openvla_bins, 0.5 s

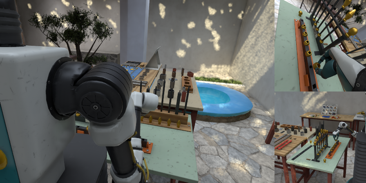R -28 192 827, -3 92 38, -57 -33 75, 8, tips 15 29 124, 16 59 126, 6 45 63, -10 42 56, -22 42 51. Base. Camera 585, 4 -93 -38

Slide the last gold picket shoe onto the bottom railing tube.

124 139 124 129 119 126 0 128 128 128 128 128 128 128 128 128 128 128 128 128 128 128 128 128 128
